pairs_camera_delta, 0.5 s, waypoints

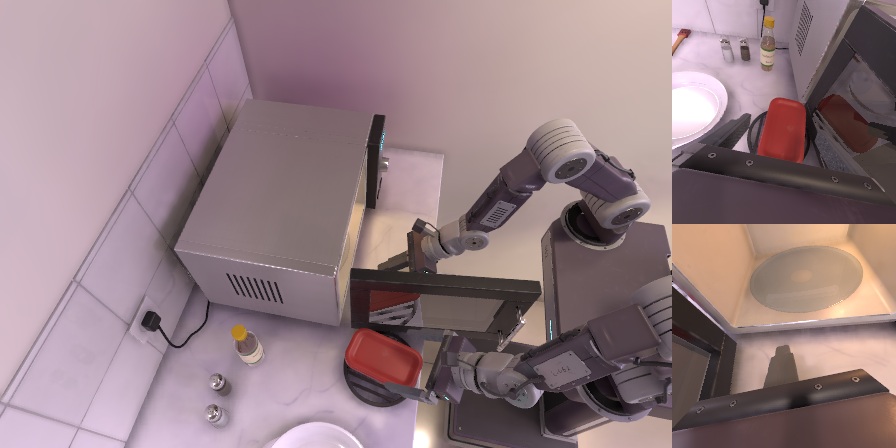R 124 115 1126, -69 38 61, 4 -83 55, 0. L 141 284 907, -62 12 77, 45 -76 48, 110. Camera 1026, -4 -56 -83

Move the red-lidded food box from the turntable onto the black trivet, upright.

R: position x=+0 y=+0 z=+0 | L: position x=+6 y=-10 z=-42 rotation rx=-1.6 ry=+1.9 rz=-1.3
